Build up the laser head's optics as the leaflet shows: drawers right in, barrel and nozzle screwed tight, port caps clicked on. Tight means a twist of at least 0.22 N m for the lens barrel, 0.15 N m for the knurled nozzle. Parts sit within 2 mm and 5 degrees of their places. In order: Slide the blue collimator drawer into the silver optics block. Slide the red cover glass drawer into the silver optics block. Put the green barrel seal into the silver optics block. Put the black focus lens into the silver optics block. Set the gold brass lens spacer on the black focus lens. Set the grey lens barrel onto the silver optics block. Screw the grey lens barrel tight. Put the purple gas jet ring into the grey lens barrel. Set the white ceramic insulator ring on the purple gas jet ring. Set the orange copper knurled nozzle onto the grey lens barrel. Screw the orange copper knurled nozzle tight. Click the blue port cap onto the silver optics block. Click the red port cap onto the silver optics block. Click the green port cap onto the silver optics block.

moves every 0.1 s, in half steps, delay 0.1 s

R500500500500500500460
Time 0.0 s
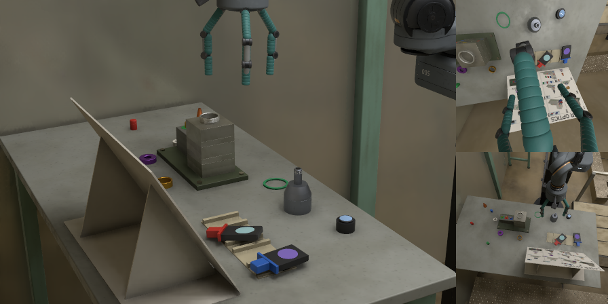C522 R504605615497599489591499459128e562514630

R499504490500496500460
R499510476502490501460
R498524448503482502460
R500536423503472502460
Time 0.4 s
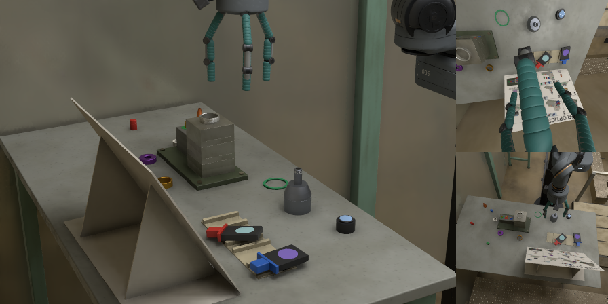C522 R503606612497599489592499462113e562515628

R499546409503466502460
R501552403503464502460
R502556406503464502460
R504558410502464504465
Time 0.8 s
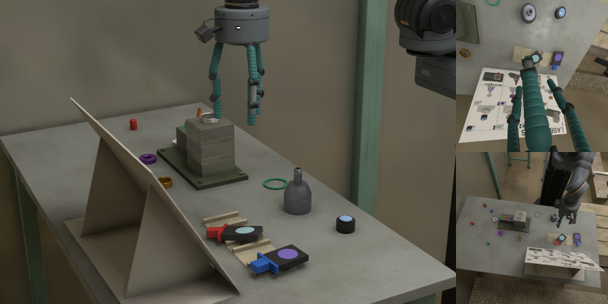C522 R504617591498600492599501489072e557520617

R506560411502464504500
R506562411502464504500
R505566412502464504500
R505568415502464501500
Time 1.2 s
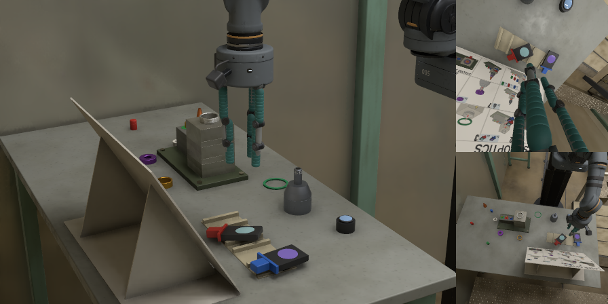C522 R505629573499600494599502513042e552530603

R507572419502464501500
R509576424501466503500
R508582429501468503500
R507584438501472503500
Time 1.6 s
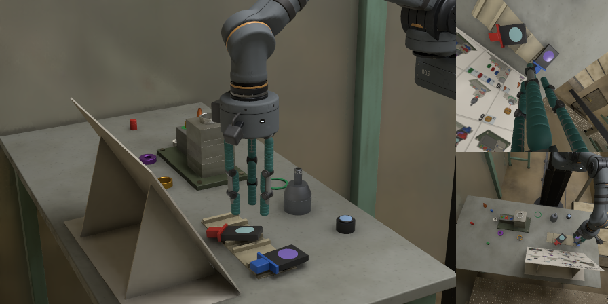C522 R506645555500600497592501539042e549545589

R505574456499480502500
R503554478497490501500
R497530493497496501500
hold
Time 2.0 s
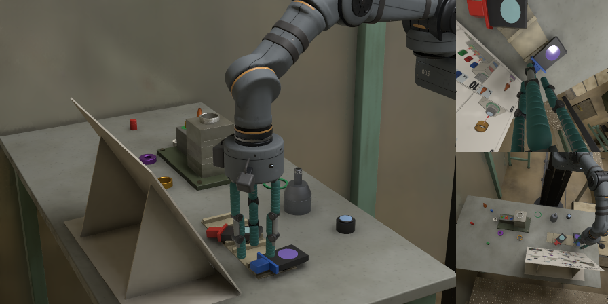C522 R508661546500600498585501553042e548560582

R498502499
R500500500
hold
hold
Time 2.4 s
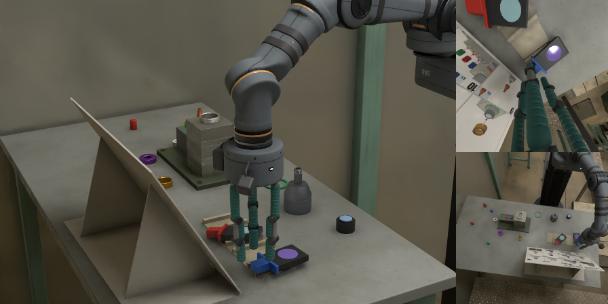C522 R508663546500600497584501554042e547561581

R500508500
R500522500
R498530499499500502500
R498530499
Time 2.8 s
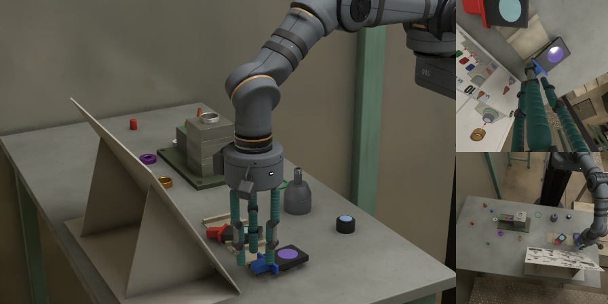C522 R508666546500600497584502554042e547563581

R500522500
hold
hold
R500500500500500500460
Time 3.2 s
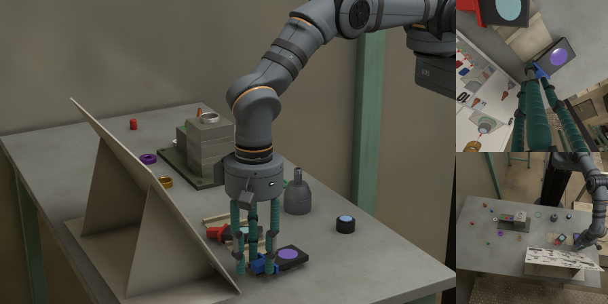C522 R508669545499600497584502554042e547566581

R500502500500500500460
R500502500502498501460
hold
R500498500500500500500
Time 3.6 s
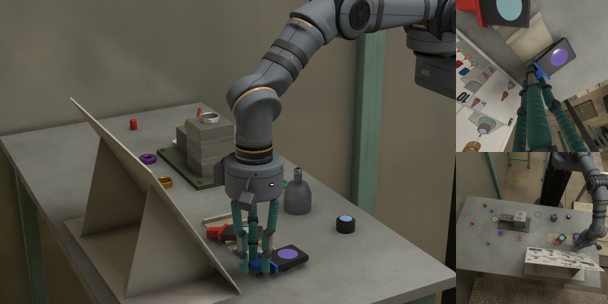C522 R508670546499600498584502554027e547566581

hold
R500500500
hold
R502496501
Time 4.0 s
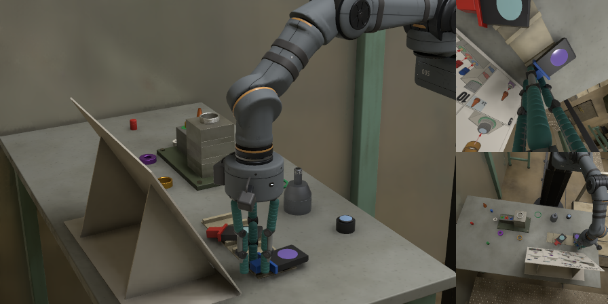C522 R508670546499600497584502554026e547566581

R502484501
R506468502500498500500
R522450510500486500500
R541438522501474498500
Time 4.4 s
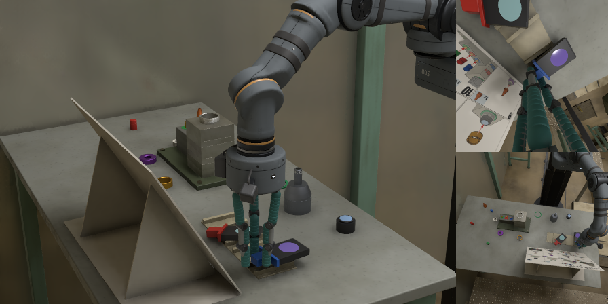C522 R509665546498600497583503556026e548562581

R551434531503468499500
R554440535503464499500
R551448538503462499500
R549454542504462498500
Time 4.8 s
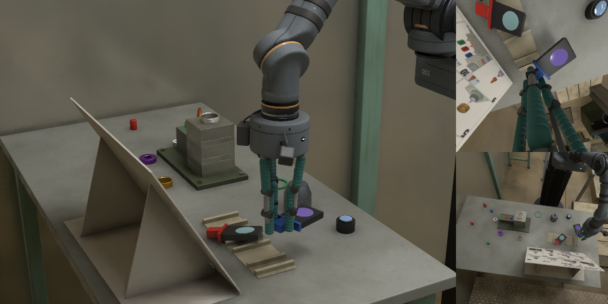C522 R520651552498600496566504575026e554543585

R544458543502462497500
R541462543502462497500
R540466545504462498500
R537470546503462499500
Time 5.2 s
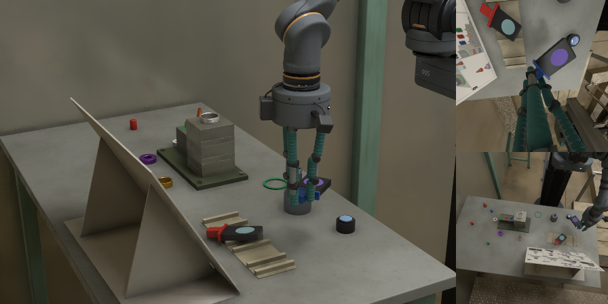C522 R529643561499600497542504591026e561529592

R533474548503462499500
R532476550503462499500
R529478550502462497500
R527482551502462497500
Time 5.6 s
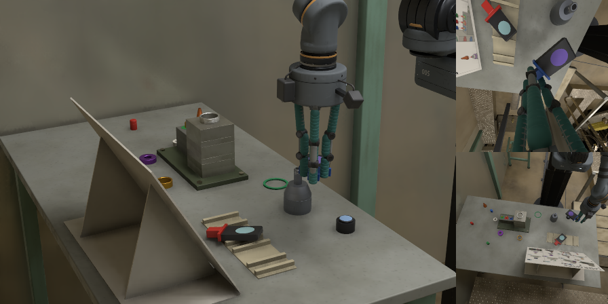C522 R537637572498600497513503599026e567520600

R524484551503464499500
R522486555503462499500
R521488556503462499500
R519490555501462498500
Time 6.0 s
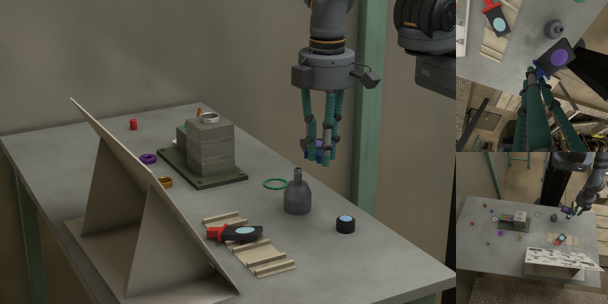C522 R542633584499600498484502599026e571515609

R516494556501464498500
R513496556503464499500
R511498560503462499500
R508498560503462499500
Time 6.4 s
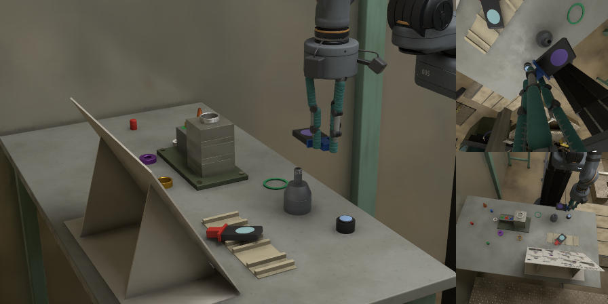C522 R545632595499600498460502592026e573511618

R507502562501462498500
R506504561501464498500
R503506562502464501500
R501508565502462501500e489498550
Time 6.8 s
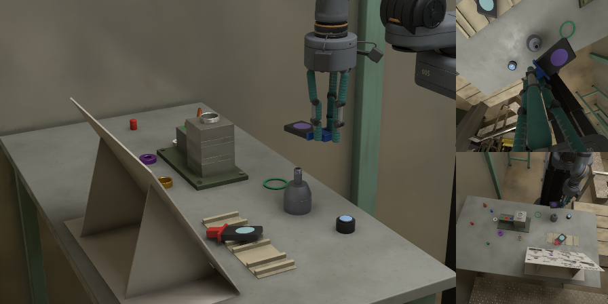C522 R546633610500600498433501574026e574509628

R500510567501462498500e480502563
R497512567501464498500e480506563
R493514569500462500500e481508559
R491516568500462500500e481508555
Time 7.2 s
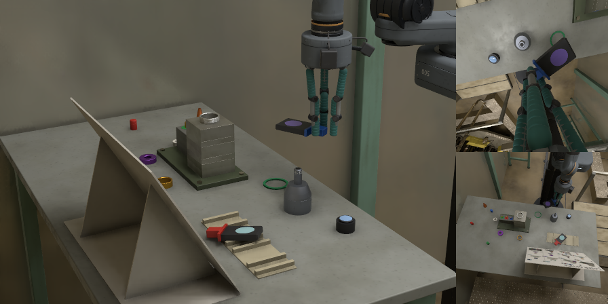C522 R546635623500600499416500554026e570510640

R491520568501464498500e479512551
R488522571501464498500e479514551
R482524572500462500500e480516553
R481526573501462503500e481522555
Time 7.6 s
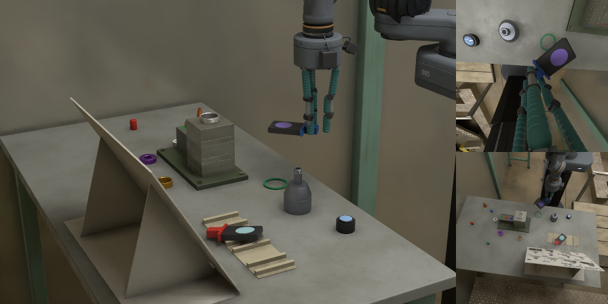C522 R544640638501600499404501528026e566513652

R480528575501462503500e481524555
R475530575500462500500e478526555
R470534576500464500500e474530555
R466538578502462501500
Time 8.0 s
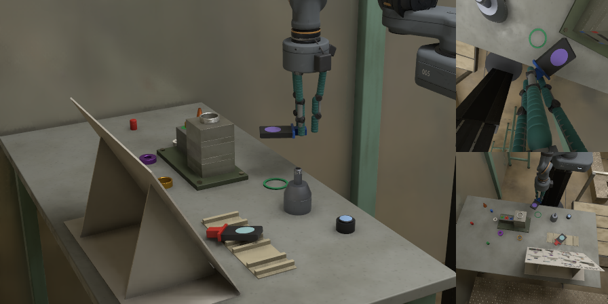C522 R538647657501600499400501495026e560518664

R462540578501462503500
R457542577501464503500
R451542571502468501500
R449538560502472501500
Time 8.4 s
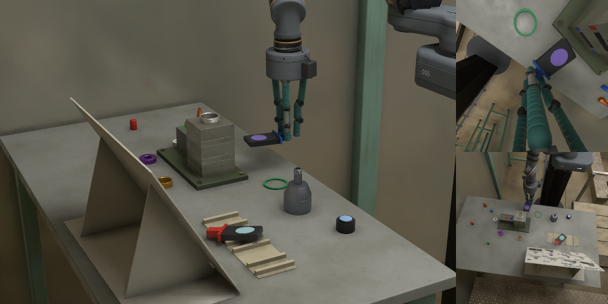C522 R530657674501600499406501467026e552527676

R458524532501482503500
R468510508502490504500
hold
R495498497
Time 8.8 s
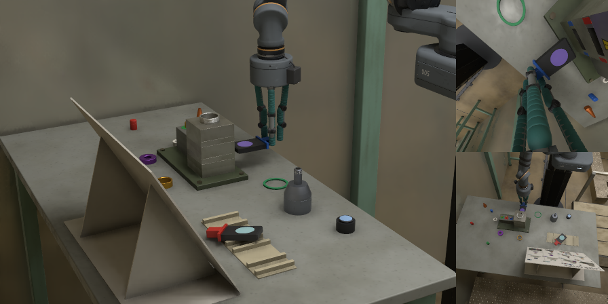C522 R522662680501600500410501456026e545534681

hold
hold
hold
hold
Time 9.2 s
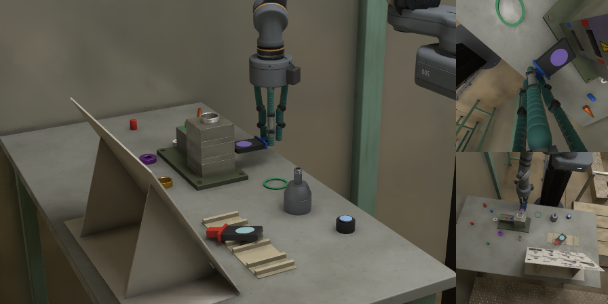C522 R521662680500600501410501456026e545534680

hold
hold
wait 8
R489498495500498500500
R478498490499496502500
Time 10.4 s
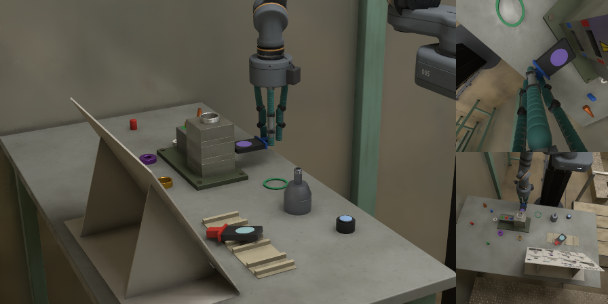C522 R521662680500600501410501456026e545534680

R479500491
R484500492
R479498489
R469498485
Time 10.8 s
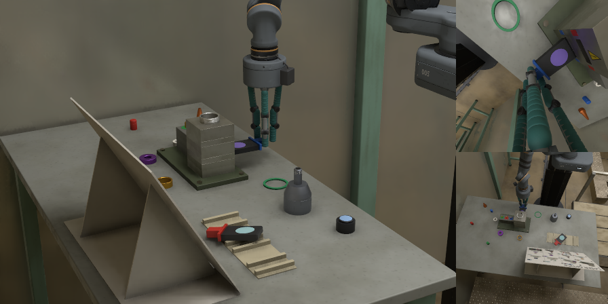C522 R517662678500600500411500455026e543535679

R465500484
R466500483
R468500484
R466500483
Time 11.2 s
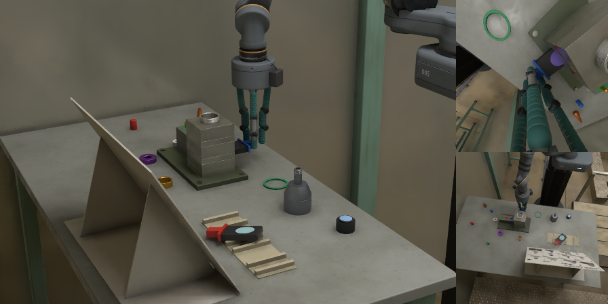C522 R510661674500600500411500455026e540537677

R466500483
R468500484
R474500488
R484500492
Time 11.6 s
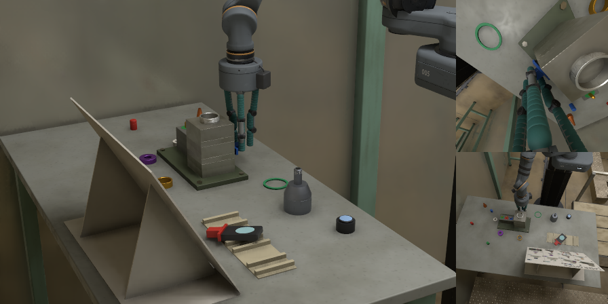C522 R503661671500600500411500455026e537539674

hold
R497500498
hold
R498500499
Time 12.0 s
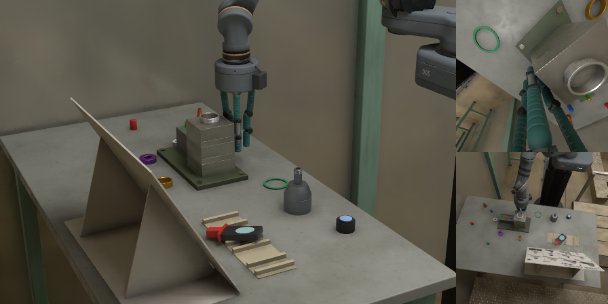C522 R501661670500600500411500454026e536540673

hold
hold
R498500499
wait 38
R498500499500500500511
hold
hold
